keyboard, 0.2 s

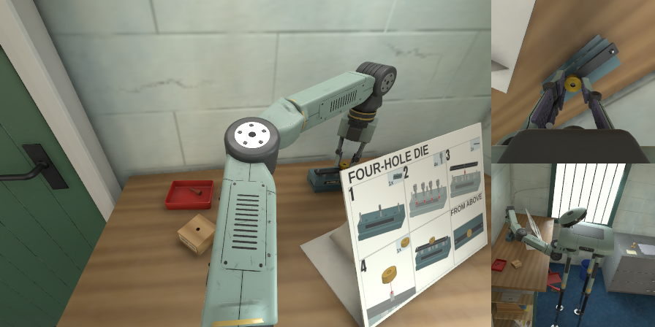R 302 381 526, 0 100 0, -84 0 54, 28. Base. Camera 1353, 0 59 81, 100 0 0

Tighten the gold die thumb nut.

> e24 x28
